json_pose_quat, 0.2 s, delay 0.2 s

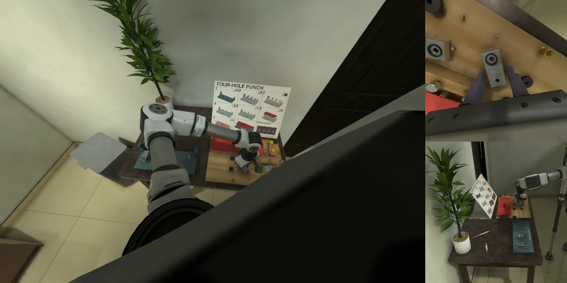R 457 -335 29, 0 0 -100, -11 99 0, 42. Camera 235 -35 702, 53 -28 -80, -47 -88 0
{"arm": {"position": [0.457, -0.335, 0.029], "rotation": [0.000, 0.056, -0.998, 0.001], "gripper": 0.042}}

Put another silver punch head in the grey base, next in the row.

{"arm": {"gripper": 0.019}}
